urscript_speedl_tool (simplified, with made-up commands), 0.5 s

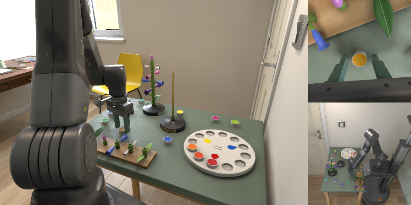R -146 431 672, 0 100 0, -76 0 65, 50. Base. Camera 1258, -1 43 90, 100 3 0

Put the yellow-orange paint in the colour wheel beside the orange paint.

speedl(in_tool([0.000, -0.001, 0.006, 0.00, 0.00, 0.00]), a=5)
rq_move(190)
set_base([0.000, 0.000, 0.000])
